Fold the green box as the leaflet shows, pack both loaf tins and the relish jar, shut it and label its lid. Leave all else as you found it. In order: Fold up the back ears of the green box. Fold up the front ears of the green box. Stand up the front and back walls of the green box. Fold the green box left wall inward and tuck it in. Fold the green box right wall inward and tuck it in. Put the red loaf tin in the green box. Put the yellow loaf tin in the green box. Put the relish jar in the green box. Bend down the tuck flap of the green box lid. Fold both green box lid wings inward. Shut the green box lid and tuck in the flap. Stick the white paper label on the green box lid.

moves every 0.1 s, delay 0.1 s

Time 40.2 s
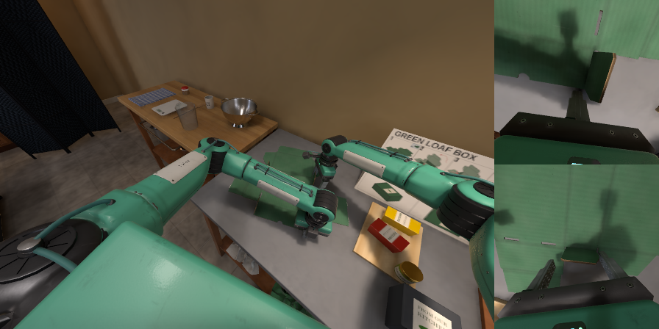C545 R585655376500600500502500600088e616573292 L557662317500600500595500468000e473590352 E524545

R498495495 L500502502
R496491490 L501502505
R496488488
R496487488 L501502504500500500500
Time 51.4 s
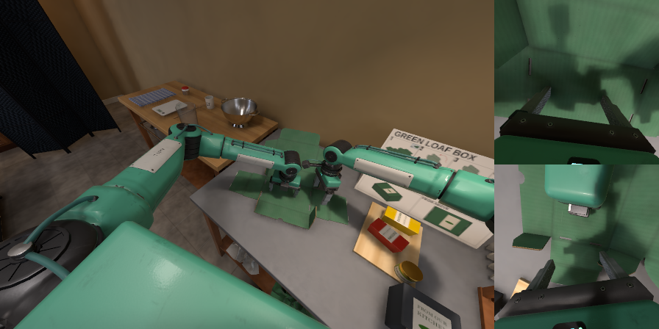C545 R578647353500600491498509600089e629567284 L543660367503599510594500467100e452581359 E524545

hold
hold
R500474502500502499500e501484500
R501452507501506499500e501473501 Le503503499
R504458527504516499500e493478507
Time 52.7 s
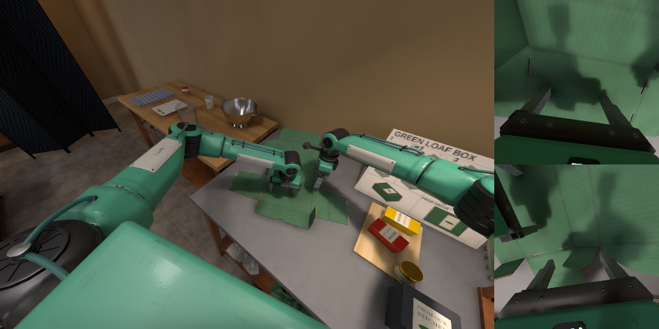C545 R581646372500600499537501593089e620568291 L543661367503599510594500467100e452580359 E524545

R495497485498500501500
R494496483497500501500
R493497482497499501500
R493498482496498501500
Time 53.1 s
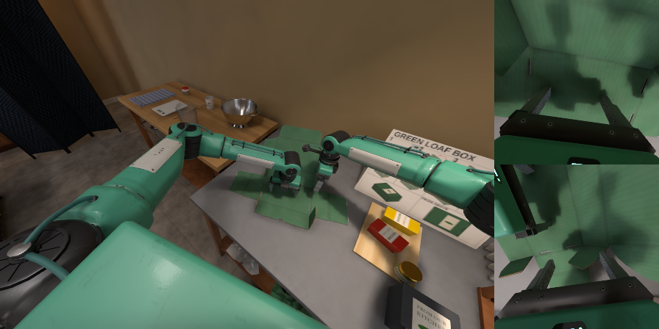C545 R579644367499600497537503593089e623566289 L543661367503599510594500467100e452581360 E524545

R493500482496498502500
R493502482496497502500
R494504481497496501500
R494507482
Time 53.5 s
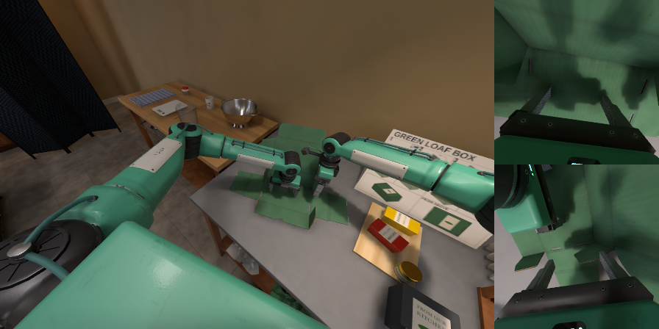C545 R577643360498600494535506594089e626566287 L543661367503599510594500467100e452581360 E524545

R495509484498499501500e504502496
R496510490498499501500
R499511496498498501500
R503510498498491501500
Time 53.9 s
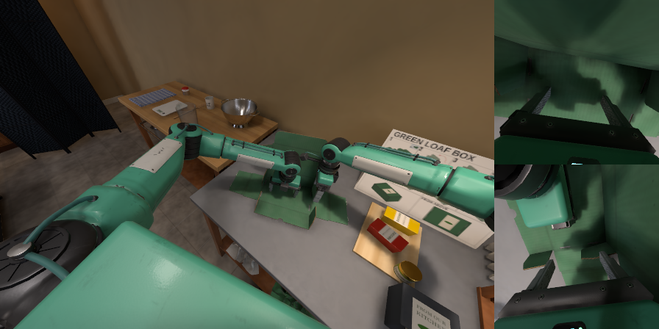C545 R575645355498600494532507594089e628566286 L543661367503599510594500467100e452581360 E524545

R506510497498483501500
R507510497497478501500
R507510498497478500500
R504510499497485500500
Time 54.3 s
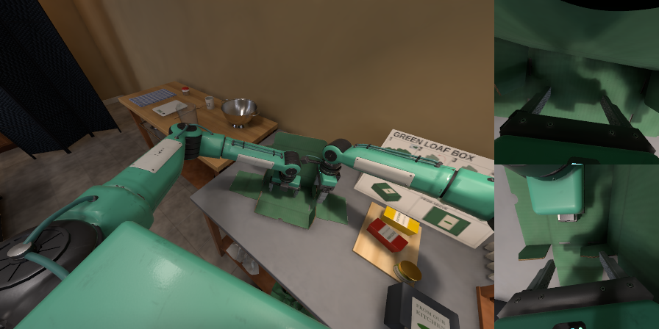C545 R577645354499600494514506599088e629566285 L543661368503599510594500467100e453581360 E524545

hold
hold
L500507499
L500484499
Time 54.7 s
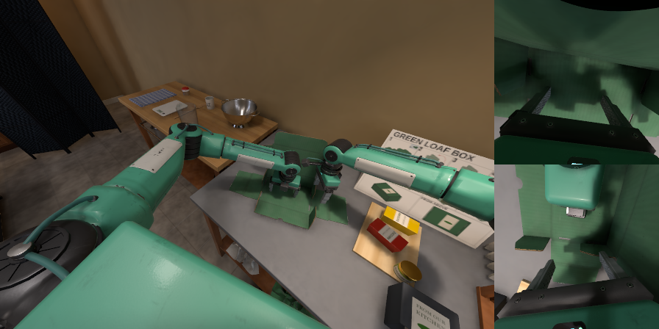C545 R578645354501600494502506600088e629566285 L543661368503599510594500467100e453581360 E524545

L500458498500500500491
L501439492501500499500e494469506
Re494504506 L501442481503500499471e495468505
L502463462505500498500
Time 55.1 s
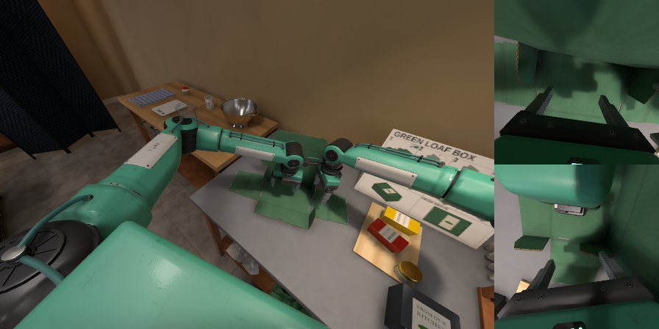C545 R578645354500600495502505600088e629565284 L543647365504599510594500467091e450573361 E524545

L504485446507500498462
L505499438509500497500
L506502436509500497467e528504497
L507506438509500497500e536506495
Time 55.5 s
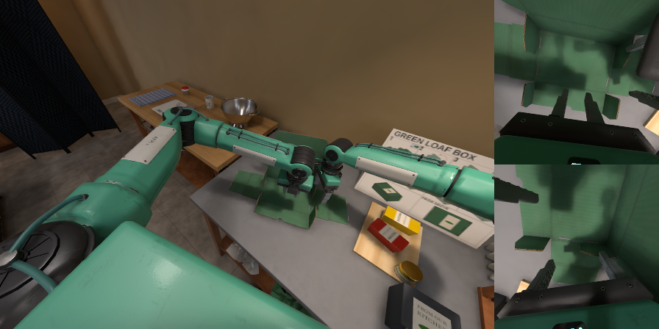C545 R578644354500600494502506600088e629564284 L545637346507598521595500467032e453569361 E524545

L509513442508500497489
L516530456505500498500
L522545474502500499500
L520550488e526530486
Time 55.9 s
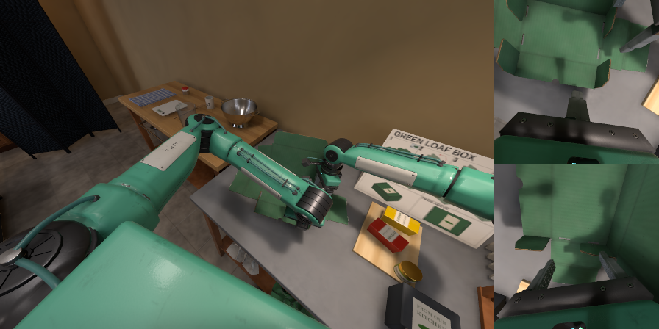C545 R578645354500600494502506600088e629564285 L549643323511594532595500467000e469575359 E524545

L512543495e514523490
L505526499
hold
hold
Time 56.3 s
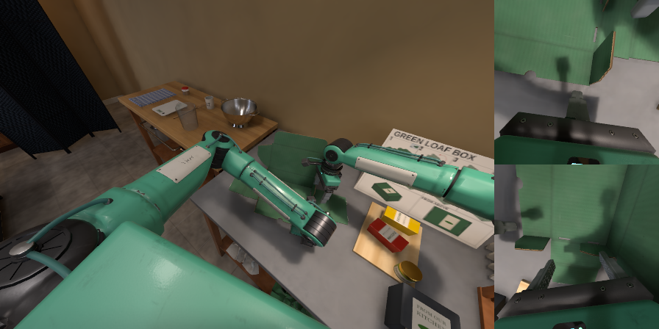C545 R577645354500600495502505600088e629564284 L555660319511594532595500467000e477585354 E524545

L499500501
hold
hold
L500500502
hold
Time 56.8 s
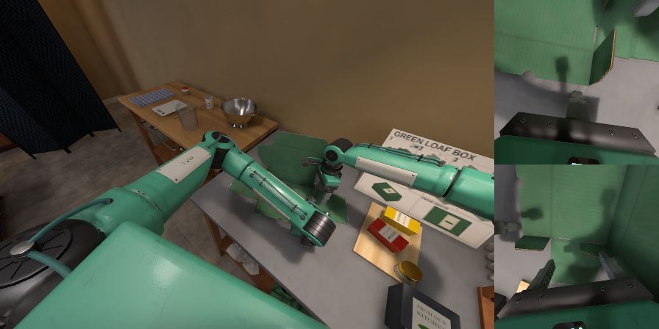C545 R578645354500600495502505600088e629564284 L555660319511594532594500467000e476585354 E524545

hold
L499500501
hold
hold
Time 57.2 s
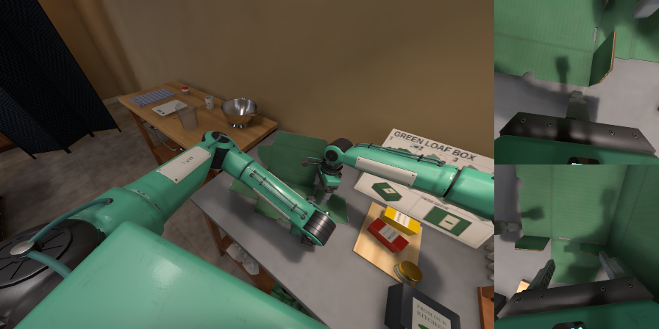C545 R577645354500600495502505600088e629564284 L555661320511594532594500467000e476585354 E524545

L501501504
L503501509
L504501511
L503500511
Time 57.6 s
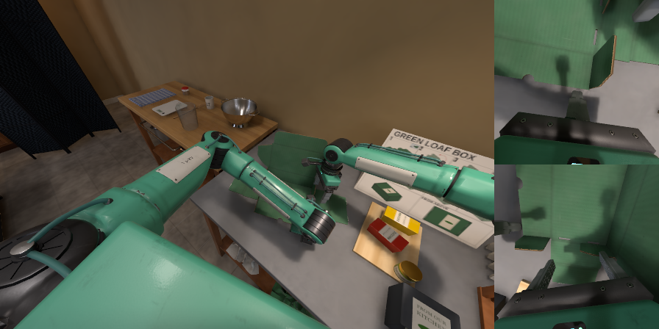C545 R578645354500600495502505600088e629564284 L556661321511594532595500467000e476585354 E524545

L503499511
L503497512
L504492512
L504487512
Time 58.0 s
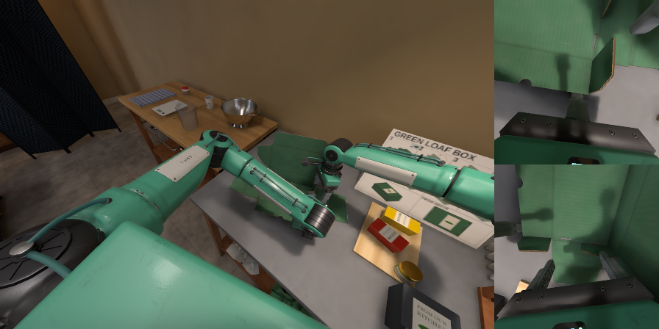C545 R578645354500600495502505600089e629565284 L557660325511594531594500467000e475584355 E524545

L505480514502499499500e500484504
L505475517504499499500
L506476519505500498500
L506481519507500498500
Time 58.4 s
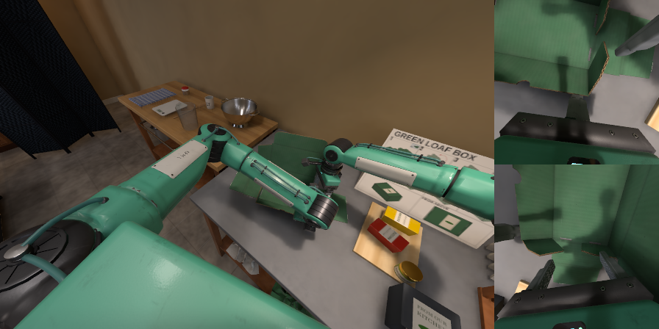C545 R578645354500600495502505600089e629565284 L559653329511594533595500468000e475579356 E524545

L507488519511500496500
L507495518514500495500
L505499515515500495500
L503501512513500496500
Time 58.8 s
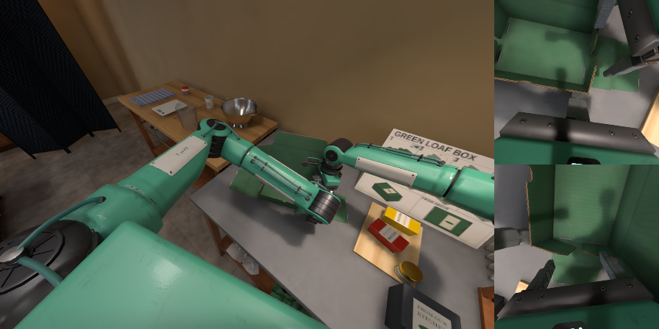C545 R578645354500600495502505600089e629564284 L561648337516588545595500467000e475575356 E524545

L502501506508500497500e504499499
L501500503
hold
hold
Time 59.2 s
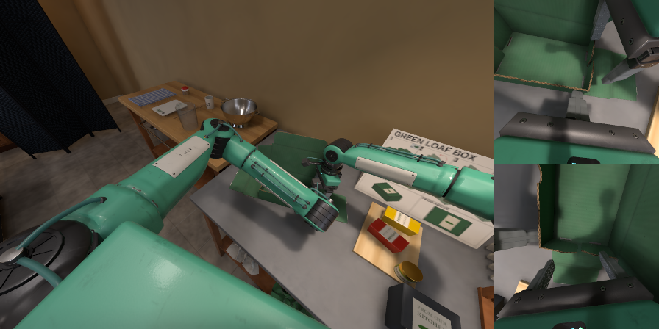C545 R578645354500600495502505600089e629565284 L562649340519581556595500468000e477575356 E524545

R498507499492506501500 L501500503
R496506502490513501500 L502500505
R494508503494519501500
R493510501499520500500
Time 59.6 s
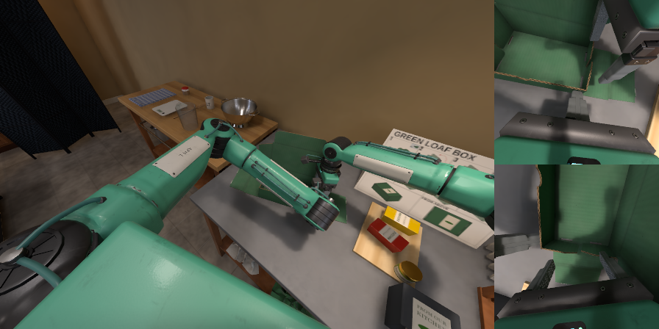C545 R577644355499600491510509599089e627565286 L563648341519581556595500467000e477575356 E524545

R495512499504513498500
R498513498507506497490
R500511497504502498500
hold
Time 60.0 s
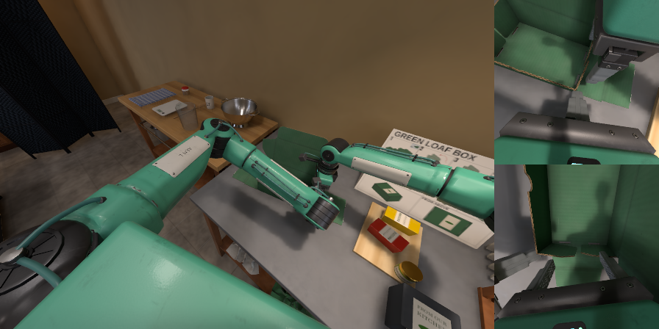C545 R574646357500600501528500596088e628566285 L563648341519581556595500468000e477575356 E524545

hold
hold
hold
L495501503500511500500
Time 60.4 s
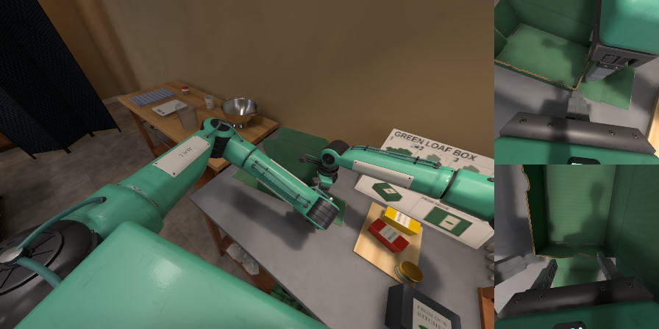C545 R575646357500600503529497596079e628565284 L563648341519581556595500468000e477575355 E524545

R499507496496500501500 L491501506500519500500
R499504497491500502500 L488501508500515500500e474489509
R499501497486500503500 L491500507
R500499498485500504500e484503514 L496500504
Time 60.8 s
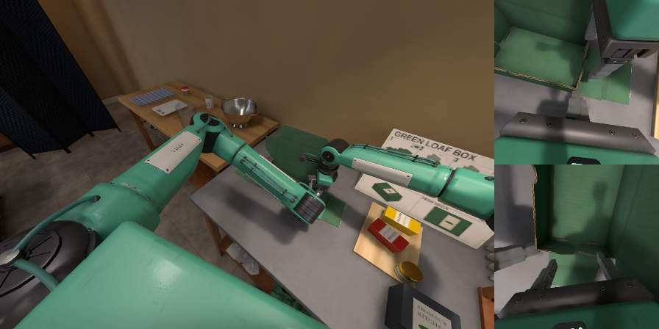C545 R575645357499600498529502596079e628566285 L560648343529581551587500451000e470572358 E524545

R500498499487501504500
R499499499491507503500
R496501499495512502500
R495503499497515501500
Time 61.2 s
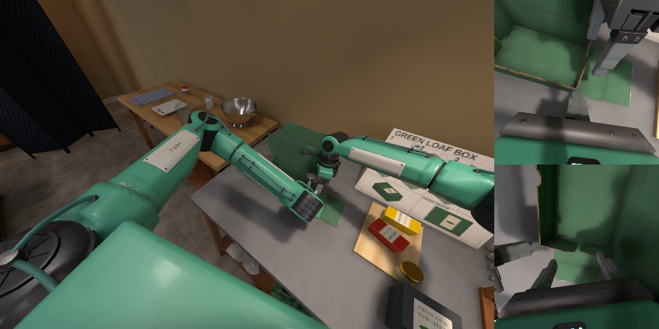C545 R574643357494599485534516593079e624565288 L559648343529581551587500451000e468571358 E524545

R494504499498514500500
R496504498498509500500
R498503498
hold
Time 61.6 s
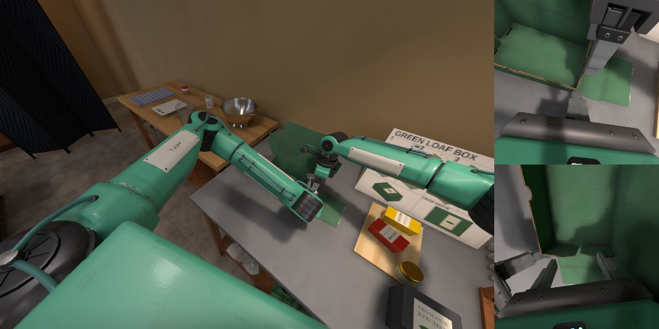C545 R573643358492599486548516586079e623566288 L559648343529581551587500451000e468571358 E524545

hold
R500505497
R500507498 L499500501500502500500
L495499504500509500500
L491499508500516500500
L489498510500512499500
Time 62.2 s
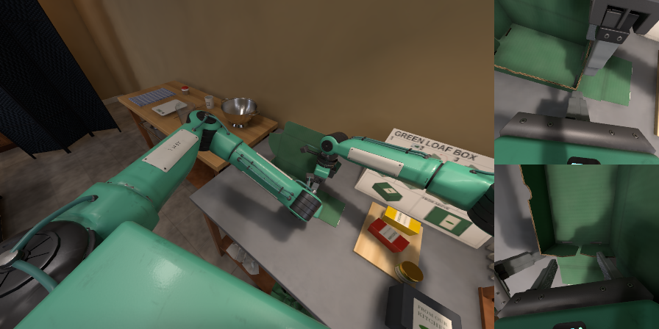C545 R572643358492599486548516586079e623566289 L558648344531581550584500446000e466570359 E524545

R499506497 L490497510500505499500e483492503
hold
L499498501
hold
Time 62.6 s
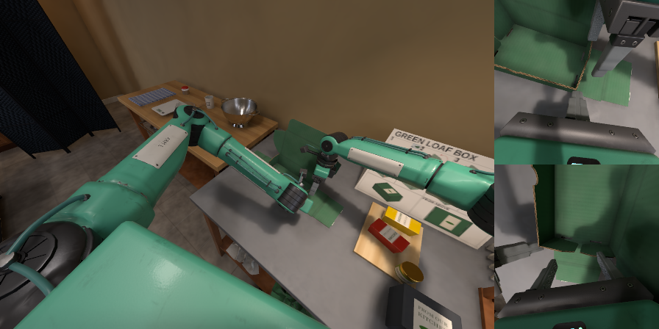C545 R573643358492599487548515586079e623566288 L555648347537581546578499438000e459567360 E524545

hold
hold
R500504495 L501499501
R500503495 L502500501
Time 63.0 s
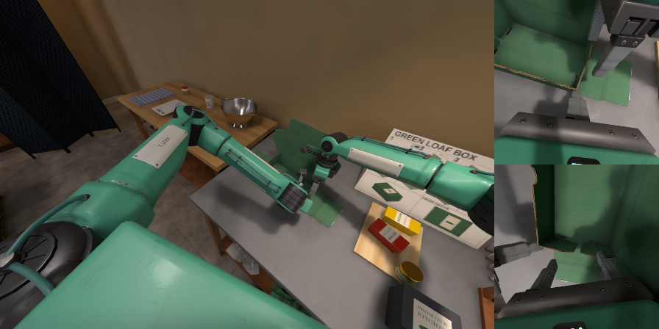C545 R573643358492599487548515586079e623566288 L555648347537581545578499438000e458567360 E524545

L505500497501497500500
R499503496 L509499493500493500500
L513499489500489500500
L514499488500488500500
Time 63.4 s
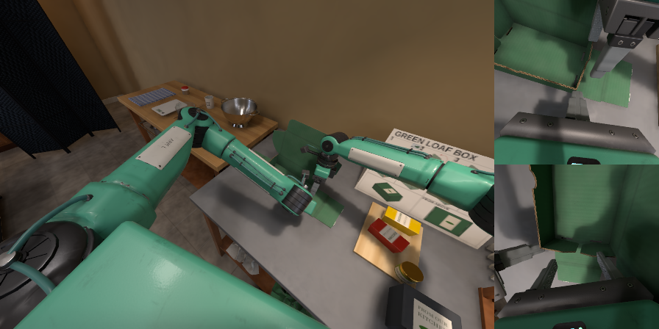C545 R573643358492599487549515586079e624566288 L557648346534581548582500443000e461569360 E524545

L515499489501487500500
L515499491501488500500
L510499494500493500500
L504499497
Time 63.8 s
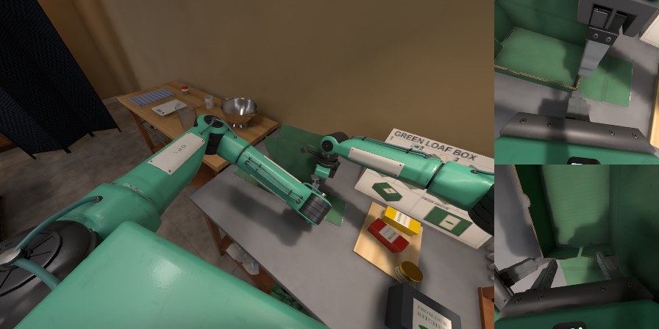C545 R573643358492599486549516586079e623566288 L562648342525581553591500458000e472573357 E524545

Le501498500
hold
hold
R498507498504499499500
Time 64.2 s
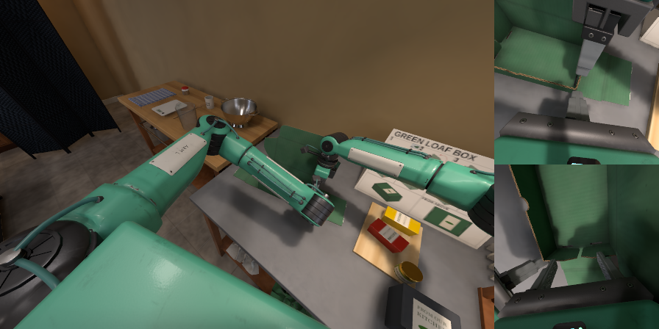C545 R573644358492599486549516586079e623566288 L563648342524581553591500459000e474573357 E524545

R498511498508499496500
R498512498509500495500
R499512499507500496493
R499511499503499498500
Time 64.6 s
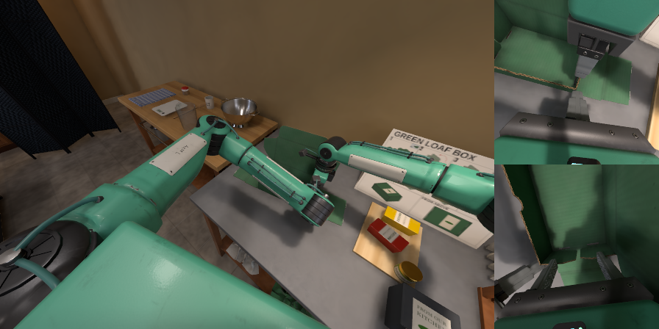C545 R573645358499600499550502587077e625565287 L563648342524581553591500459000e474573357 E524545

R499510499
hold
R499509498
hold
R499509498500500500500
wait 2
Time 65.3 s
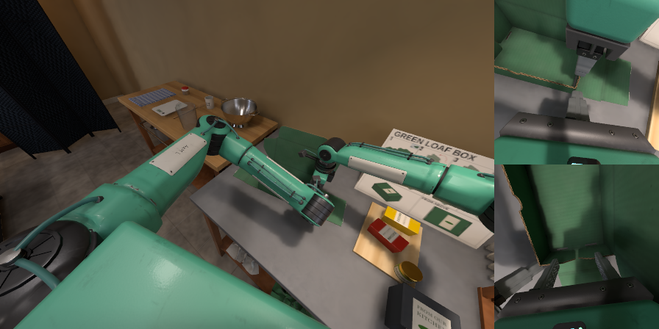C545 R573646359500600500549500587071e626565287 L563648342524581553591500458000e474573357 E524545

R499509498499500500504 L483482499499500500500
L466466500498500501500e468476511
L454470511494501503500e451472513
Re498503501 L449485523491502505500e438479511
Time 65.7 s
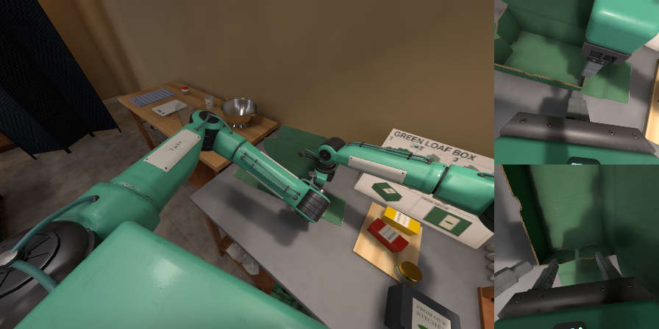C545 R573645359500600500549500587075e625565287 L556641342524582552591500458000e468569359 E524545

L446494530489503506500e432485506
R499510498 L446496530489503506500e434486501
L446496530489503506500e435485497
L446496530489502506500e438488493
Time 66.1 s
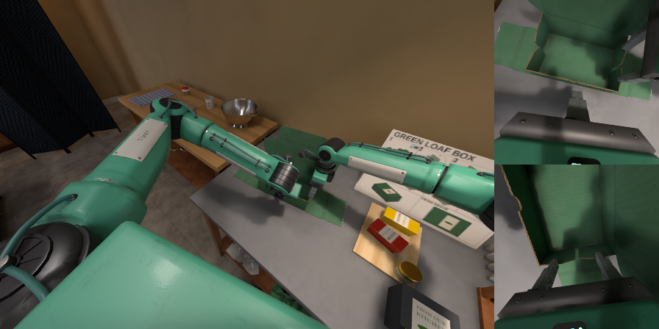C545 R573646359500600500549500587075e626564287 L535637352519590539589500455000e441561362 E524545

Re498506501 L447494531489502506500e443488489
L448495532490502506500e450490487
L453497536490502506500e458495487
L458499542490502505500e469495489
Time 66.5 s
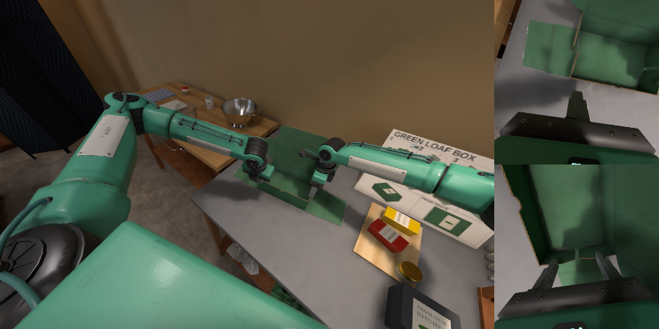C545 R573645359500600500549500587075e626564287 L513635365513596524587500452000e417556357 E524545

L465501548491502505500
L472502553492501505500
L479506555493500505500
L483505557494500504500
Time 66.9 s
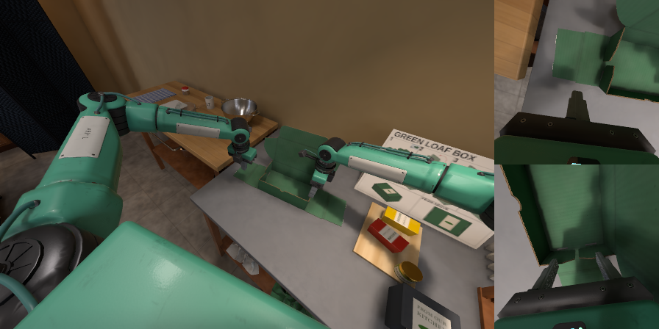C545 R573645359500600500549500587075e626564287 L497636385507599510586499450000e408555354 E524545

L485506558494500504500
L486505554495500504500e527507510
L492503534497501503500e521504507
Le511502503
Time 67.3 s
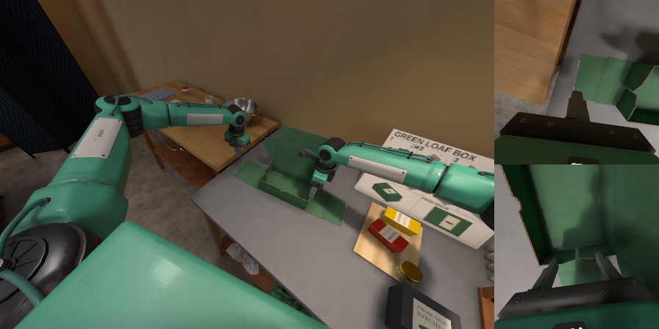C545 R573645359500600500549500587075e626564287 L490638409501600500587499450000e416558357 E524545

L501500500
L501499499
hold
hold
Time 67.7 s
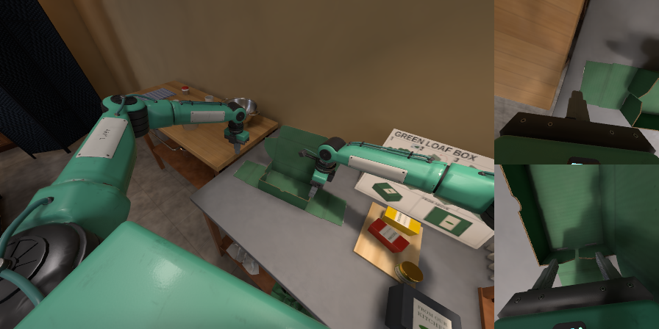C545 R573645359500600500550500587075e626564287 L489638412500600500586500449000e418558358 E524545

L501499499
L502499499
L502499499
hold
hold
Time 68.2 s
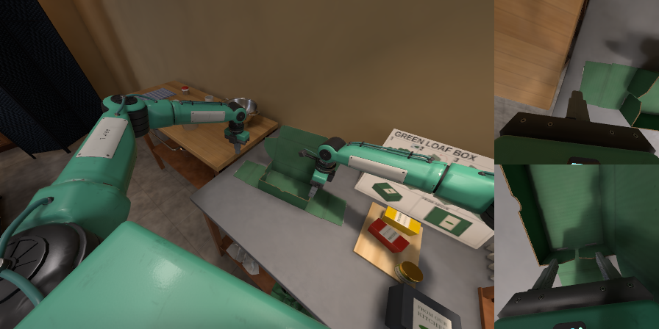C545 R573645359500600500550500587075e626564287 L489638412500600500586500449000e418558358 E524545

L499519499
L497539499e508516502
L496550499
L498545500
